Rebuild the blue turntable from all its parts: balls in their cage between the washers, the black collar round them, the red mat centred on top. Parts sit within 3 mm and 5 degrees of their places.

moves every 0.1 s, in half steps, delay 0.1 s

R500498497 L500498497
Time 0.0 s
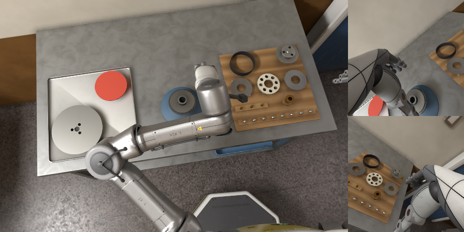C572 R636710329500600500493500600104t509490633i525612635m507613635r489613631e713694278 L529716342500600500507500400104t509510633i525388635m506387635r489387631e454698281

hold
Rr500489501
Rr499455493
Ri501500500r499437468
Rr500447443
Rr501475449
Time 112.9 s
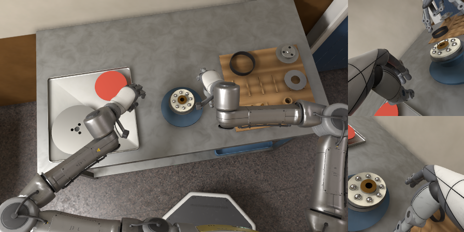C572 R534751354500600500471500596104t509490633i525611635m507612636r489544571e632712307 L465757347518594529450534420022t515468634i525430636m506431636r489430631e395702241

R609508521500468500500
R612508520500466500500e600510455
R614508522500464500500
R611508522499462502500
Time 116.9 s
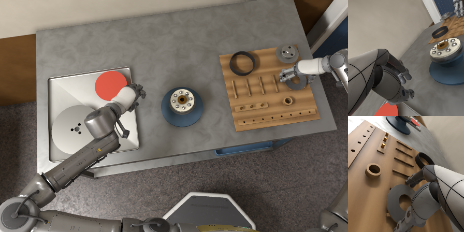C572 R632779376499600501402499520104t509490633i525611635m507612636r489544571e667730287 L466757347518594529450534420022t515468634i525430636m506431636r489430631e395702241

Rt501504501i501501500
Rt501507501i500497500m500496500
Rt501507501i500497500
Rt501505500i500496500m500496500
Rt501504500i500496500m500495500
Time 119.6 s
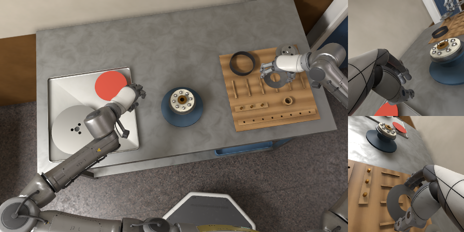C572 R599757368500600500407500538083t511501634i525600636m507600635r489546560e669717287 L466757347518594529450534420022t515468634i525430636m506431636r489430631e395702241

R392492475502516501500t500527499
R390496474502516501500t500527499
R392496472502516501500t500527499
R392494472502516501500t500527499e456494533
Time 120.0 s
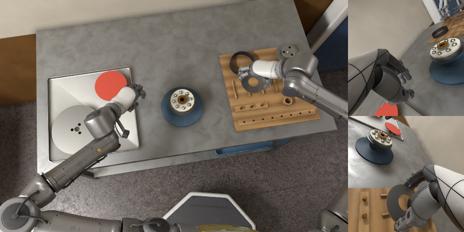C572 R573756363500600500413500550083t511501634i525600636m507600635r488546560e661716293 L466757347518594529450534420022t515468634i525430636m506431636r489430631e395702241

R392494472500518503500t500527499e449490535
R392494472500518503500t500527499
R392496472500516500500t500527499
R393494473500514500500t500527499
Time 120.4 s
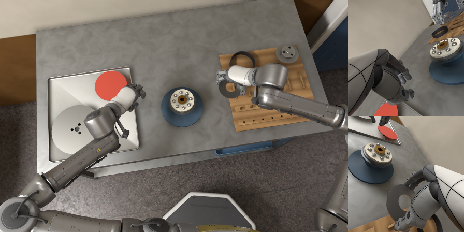C572 R550755358499600500420499560083t511501634i525600636m507600635r488546560e649714301 L466757347518594529450534420022t515468634i525430636m506431636r489430631e395702241

R393494473502514501500t500527499
R393494473502514501500t500527499
R392494472502514501500t500527499
R393496473502512501500t500527499e408494526
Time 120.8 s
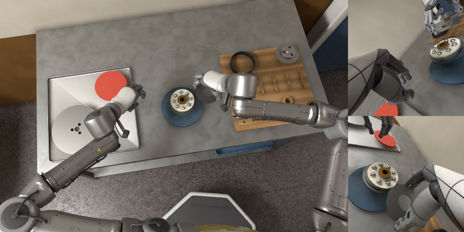C572 R530755353499600500426499567083t511501634i526600636m507600635r488546560e636714306 L466757347518594529450534420022t515468634i525430636m506431636r489430631e395702241

R403498474502510501500t500527499
R416504478500508500500t500527499
R442512484502506501500t500527499
R471520491t500526499
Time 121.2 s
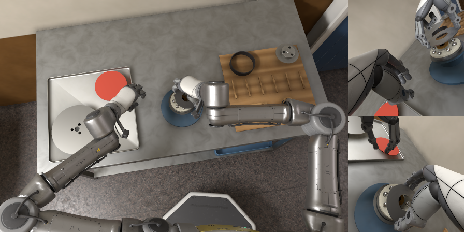C572 R509756348499600500431500573083t511501634i526600636m507600635r488546560e615713311 L465757347518594529450534420022t515468634i525430636m506431636r489430631e395702241

R493516496t500526499
R500506497t500527499
Rt500527499
Rt500527499
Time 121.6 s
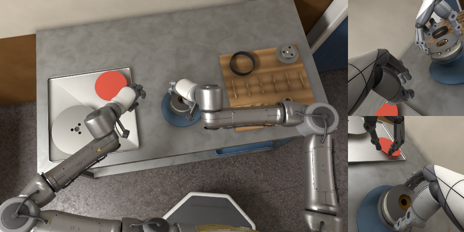C572 R508758348499600501432499573083t511501634i525600636m507600635r488546560e614715311 L466757347518594529450534420022t515468634i525430636m506431636r489430631e395702241

Rt500527499
Rt500527499
R504498498t500527499
Rt500527499i500488500
Rt500527499
Rt500527499
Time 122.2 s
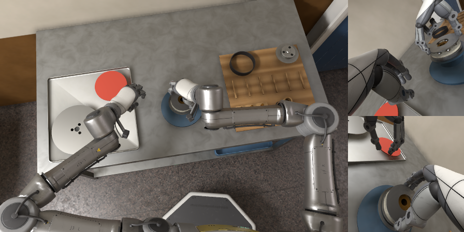C572 R508759348499600501432499573083t511501634i526600636m507600635r488546560e614715311 L466757347518594529450534420022t515468634i525430636m506431636r489430631e395702241

Rt500527499
Rt500527499
R501498498501500498500t500527499
R498498499504500495500t500527499
R498500499504500495500t500527499
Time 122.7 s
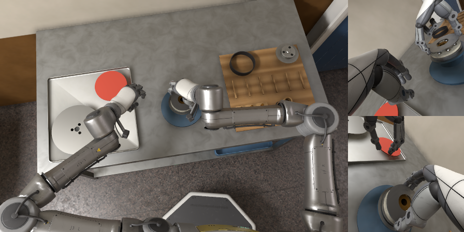C572 R508759348500600501431499573083t511501634i526600635m507600635r488546560e613715311 L466757347518594529450534420022t515468634i525430636m506431636r489430631e395702241

R500502497503500497500t500527499
R501502498t500527499
R501502498t500527499
Rt500527499
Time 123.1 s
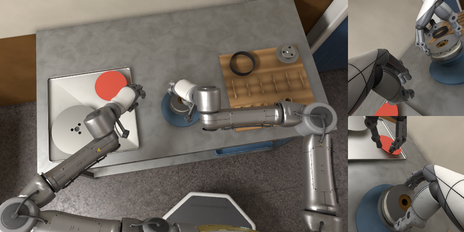C572 R508760348502600503431499573083t511501634i526600635m507600635r488546560e613715311 L466757347518594529450534420022t515468634i525430636m506431636r489430631e395702241

Rt500527499
Rt500527499
Rt500527499
Rt500527499
R503498497t500516501i499493501m500491500
Rt500503500i500499500m500498500
Rt500499500i500501500m500501500
hold
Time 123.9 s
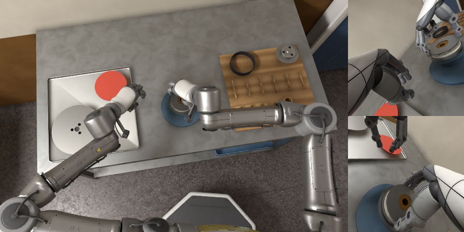C572 R508760348502600503431499573085t510500634i526601635m507600636r488546560e613715311 L466757347518594529450534420022t515468634i525430636m506431636r489430631e395702241

Rt500500501i500501500m500501500
Rt500500501i500501500m500501500
Rt499497500i500504500m500504500
Rt499493499i500507500m500508500r500498504
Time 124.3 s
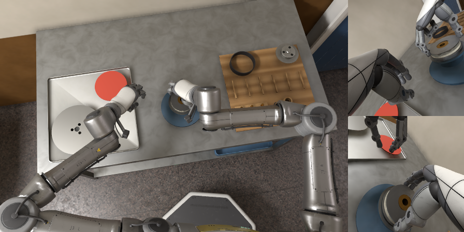C572 R508760348502600503431499573088t510498635i526602635m507602635r488546560e613715311 L466757347518594529450534420022t515468634i525430636m506431636r489430631e395702241

Rt499492499m500510500r500499506
Ri499503500r501499506
Ri499503500r501499506
Ri499503500r501499505
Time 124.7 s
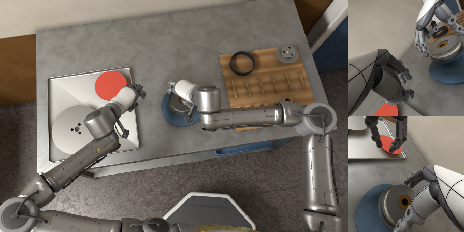C572 R508760348502600503431499573104t509490633i526609635m507612636r489545567e613715311 L466757347518594529450534420022t515468634i525430636m506431636r489430631e395702241

R501494498
R501480498r500500502
R507466501
R522456511
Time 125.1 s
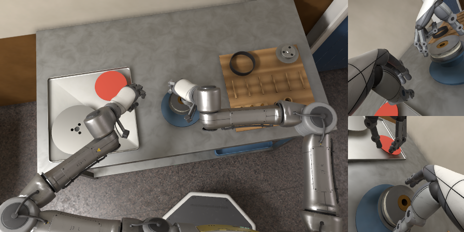C572 R508758348502600503431499573104t509490633i525610636m507612636r490544571e613713311 L466757347518594529450534420022t515468634i525430636m506431636r489430631e395702241

R537458521
R541472525
R534486522
R519494511
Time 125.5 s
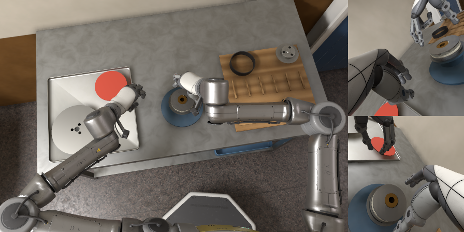C572 R515751353502600503431499573104t509490633i525610636m507612636r490544571e618710310 L466757347518594529450534420022t515468634i525430636m506431636r489430631e395702241

hold
R503498497
hold
Rt500499500i500503499
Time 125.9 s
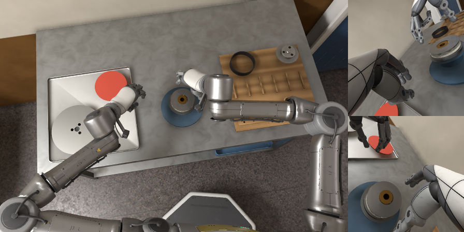C572 R516751354502600503431499573104t509490633i525610636m507612636r490544571e619710310 L465757347518594529450534420022t515468634i525430636m506431636r489430631e395702241

Rt499494498i500511496m499504498r500500503
Rt498484493i500519491m499514492r498505522
Rt497476486i500526482m499522485r496538547
Rt498478485i500522481m500521483r495586538
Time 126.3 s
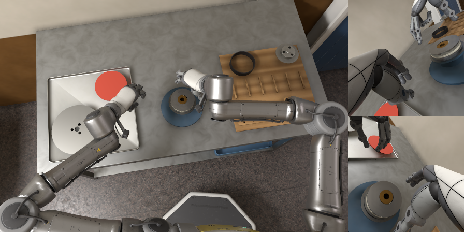C572 R516751354502600503431499573104t507480629i525623630m506621631r488545586e619710310 L466757347518594529450534420022t515468634i525430636m506431636r489430631e395702241

Rm500517484r501587515
Rt500494494i500507491m500509491
Rm500505495r504519492
Rm500502499r501510494
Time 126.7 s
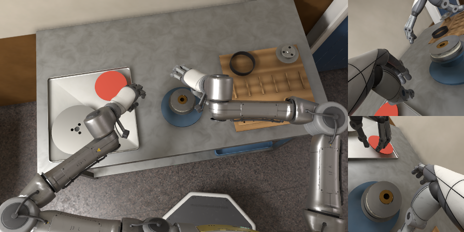C572 R516751354502600503431499573104t506462615i525642613m506642613r488635613e619710310 L466757347518594529450534420022t515468634i525430636m506431636r489430631e395702241

R509500502t500502501i500496504m500497503r500501501
R524502513500498500500t501506504i500492508m500493507r500495506e515500497
R545504528500496500500t501508508i500489510m500490509r500490510e528502495
R564508542500494500500t501511509i500489509m500490509r500489509e545510491
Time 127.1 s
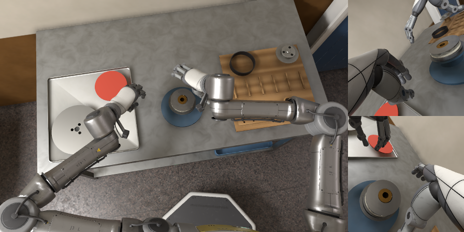C572 R519751356502600503431499572104t506465617i525637617m506638617r489636615e622710310 L465757347518594529450534420022t515468634i525430636m506431636r489430631e395702241

R579510553500490503500t501511507i500491507m500489509r500494504e548516491
R588512558499488502500t500504503i500495504m500495504r500494504
R592512562499488502500t500501501i500496503m500495504
R594512563499488502500
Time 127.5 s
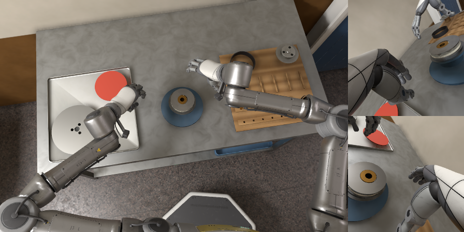C572 R535754368501600502426499567104t507475626i525627626m506627626r489627623e633713307 L466757347518594529450534420022t515468634i525430636m506431636r489430631e395702241

R594512563499486502500t500501500
R595512561499486502500t500503500
R592514562500488503500t500502501i500498501m500499500
R592520562502488501500t500499500i500500501m500500499
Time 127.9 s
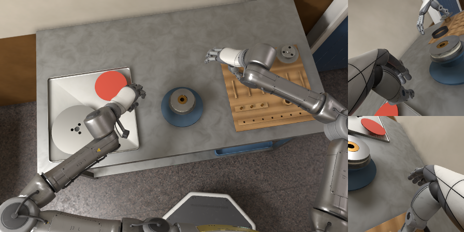C572 R554757381499600501419499559104t507477627i525625627m506625628r489625624e639717305 L466757347518594529450534420022t515468634i525430636m506431636r489430631e395702241

R589528559500490500500t500501500
R580538551500492500500m500501500
R561544540500494500500
R537544524e489518504
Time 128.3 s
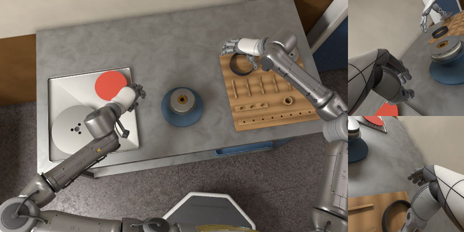C572 R572764393498600501415498553104t507478627i525625628m506625628r489625624e638723306 L466757348518594529450534420022t515468634i525430636m506431636r489430631e395702241

R518536510i500500499
R507516501
R503504497
R503498497
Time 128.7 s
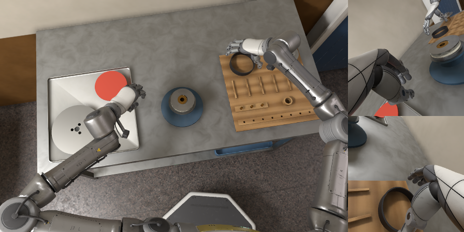C572 R575770396498600501415498552104t507478627i525625627m506625628r489625624e638724306 L466757347518594529450534420022t515468634i525430636m506431636r489430631e395702241

hold
R501502498t500502501i500498502m500497502r500498502
R503514497t501504502i500496503m500495503r500495503
R503526497i500495503m500494503r500495503
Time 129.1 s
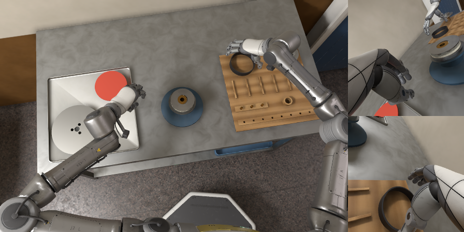C572 R575771396498600501415498553104t508479627i525624628m506624629r489624625e638725306 L466757347518594529450534420022t515468634i525430636m506431636r489430631e395702241

R503530497i500494504m500495503r500495503
R501526498i500495503m500495503r500496503
R500518497i500494503m500496503r500496503
R500508497t500502501i500493503m500495502r500495503
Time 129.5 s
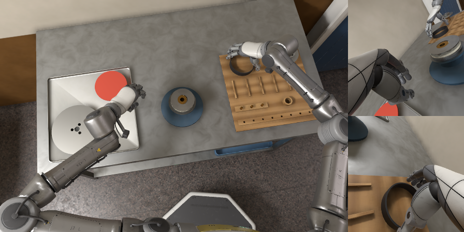C572 R575777396498600501415498553104t508483629i525617632m506617633r489618629e638728306 L466757347518594529450534420022t515468634i525430636m506431636r489430631e395702241

Rt500504503m500495502r500494502
Rt500505503i500496502m500495501r500494501
Rt501505503i500497501m500496501r500495500
Rt501507502i500496500m500495500r500495500
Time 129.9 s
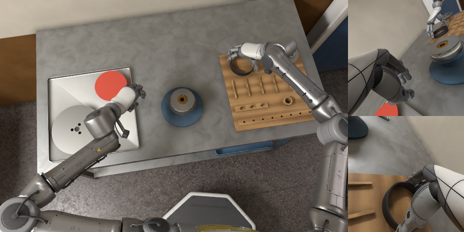C572 R575778396498600501415498552104t508486632i525612635m506611635r489611631e638728306 L466757347518594529450534420022t515468634i525430636m506431636r489430631e395702241

R503498497t500502501i500499500m501500500r500496500
Rt500508502i500498501m500498500
Rt500515503i500495502m500496500
Rt500520504i499490503m500494501r500498500
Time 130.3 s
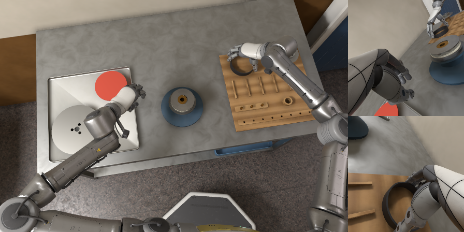C572 R575778396499600501415498552104t508488632i525611635m507611635r489607631e638728306 L466757347518594529450534420022t515468634i525430636m506431636r489430631e395702241

Rt500518504i499489503m500493501r500497501
R501492498t500520504i499486502m500490500r500496501
R500476497t500520504m500491500
R497454495t500521504i499488502r500498500
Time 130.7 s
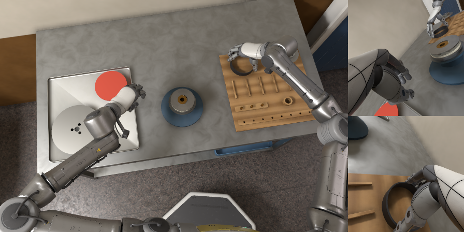C572 R575777396498600501415498553104t509488632i525608636m506609635r489606632e638728306 L466757347518594529450534420022t515468634i525430636m506431636r489430631e395702241

R491428489500504500500t500522504i499492501
R480414480500506500500t500522505
R458414466500508500500t500522505i499491502e501450498
R436426452500508500500t500521504r500497500
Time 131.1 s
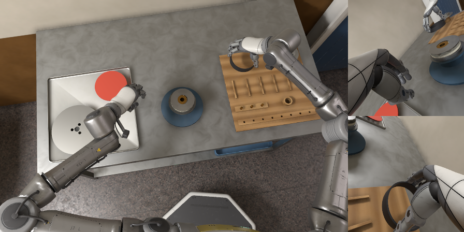C572 R572762393499600501417498555104t509488632i525608635m507610635r489607631e639722305 L466757347518594529450534420022t515468634i525430636m506431636r489430631e395702241

R419446440500508500500t500521504
R412468434500510500500t500521504
R407484433500510500500t499521504r501496501
R406490431499510502500t499520504
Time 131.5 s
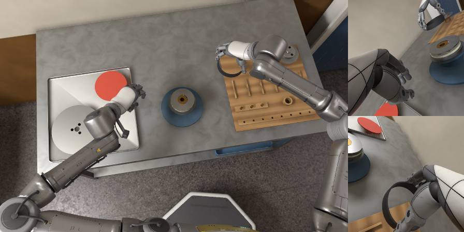C572 R552752380499600501421499562104t509489633i525609636m506610635r489607631e638713305 L466757347518594529450534420022t515468634i525430636m506431636r489430631e395702241

R406494431499510502500t499520504m500491501
R404494430499510502500t499520504r500497500e461484511
R404492430502510501500t499521504e454486513
R407492430502510501500t499521504e444490515
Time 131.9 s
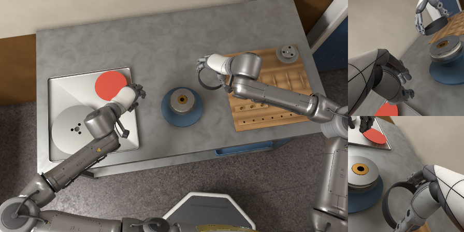C572 R532751366499600501426498568104t509488633i525608636m506610635r489607631e630710308 L466757347518594529450534420022t515468634i525430636m506431636r489430631e395702241

R407494430499508502500t499521504
R409496434499508502500t499520504r501496501
R418500439500506500500t499520504
R434508451500504500500t499520504
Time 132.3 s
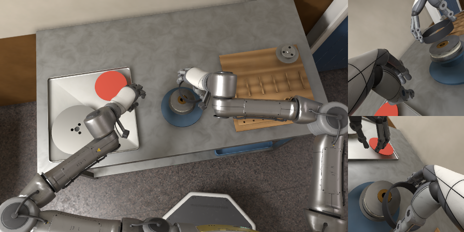C572 R513751352499600501431498572104t509489633i525608636m506610635r489607631e618709310 L465757347518594529450534420022t515468634i525430636m506431636r489430631e395702241

R461518469t499520504r501497500
R482520484t499520504
R497512492t499520504
Rt499520504
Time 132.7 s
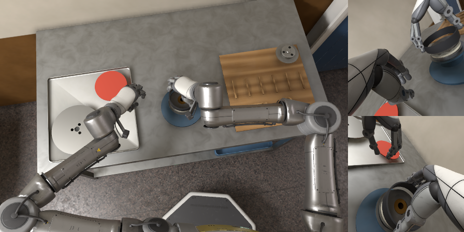C572 R507755348499600501431498572104t509489633i526608636m506610635r489607631e613711311 L466757348518594529450534420022t515468634i525430636m506431636r489430631e395702241

Rt499520504r501496501
R501498498t499520504
Rt499520504
Rt499520504r501497500
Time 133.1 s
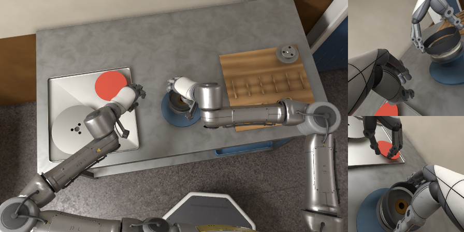C572 R507755348499600501431498572104t509489633i526608636m506610635r489607632e613711311 L466757347518594529450534420022t515468634i525430636m506431636r489430631e395702241

R503498497501502498500t499520504r501498500
R501500496501502496500t498520504
R501502496t498520504i498490502r501497501
R501504498t498520504
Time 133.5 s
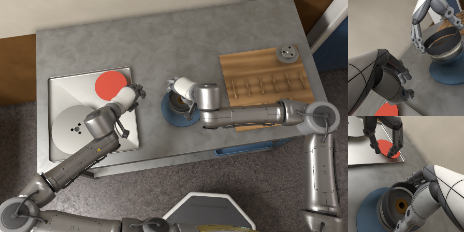C572 R507755348501600501432499573104t509488633i526608636m506610635r489607631e612711311 L466757347518594529450534420022t515468634i525430636m506431636r489430631e395702241

R501506498t498520504
R503510497t498520504r501498500
R503514497t498520504
R503518497t498520504
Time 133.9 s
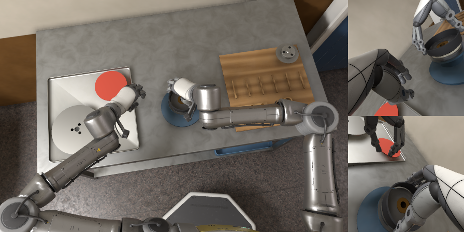C572 R507757348501600501432499573104t509488632i526608636m506610635r489607632e612712311 L466757347518594529450534420022t515468634i525430636m506431636r489430631e395702241

R501520498t498520504
R501518498t498520504
R501514498t498520504
R503508497t498520504e497500500
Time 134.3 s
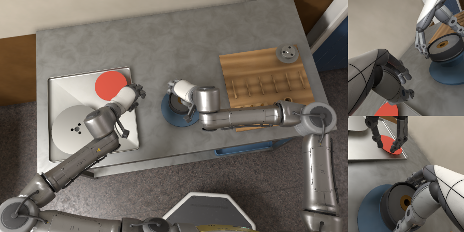C572 R507762348501600501432500573104t509488632i526608636m506610635r489607632e612715312 L466757347518594529450534420022t515468634i525430636m506431636r489430631e395702241

R503504497t498520504
Rt498520504
R501498498t498520504
R501498498t498520504i497491502
Rt498517504i498492502m501492501
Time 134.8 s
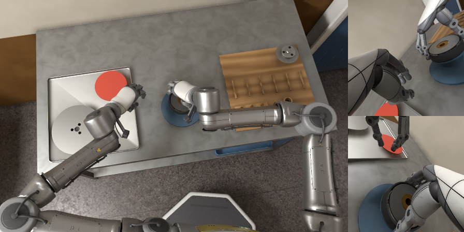C572 R507762348501600501432499573104t508488632i525609636m506610635r489607631e612715311 L466757347518594529450534420022t515468634i525430636m506431636r489430631e395702241

Rt499507502i499497501m500497501r500499500
Rt500499500i501500500m500501500r500501500
hold
Ri500501500r500501500
Rt500500499m500501500r500501500
Rt500498499i499501500m500502500r500503500
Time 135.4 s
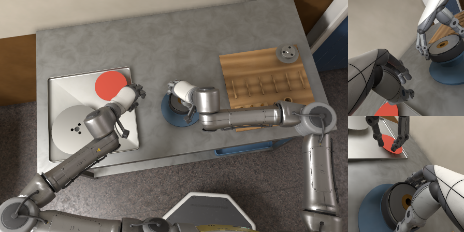C572 R507762348501600501432499573104t508486632i526610635m506611635r489608631e612715311 L466757347518594529450534420022t515468634i525430636m506431636r489430631e395702241

Rt499494496i500510496m500507497r500508498
Ri499507496m500508496r500511496
Rt500497498i499509495r500509496
Rt500501500i500504497
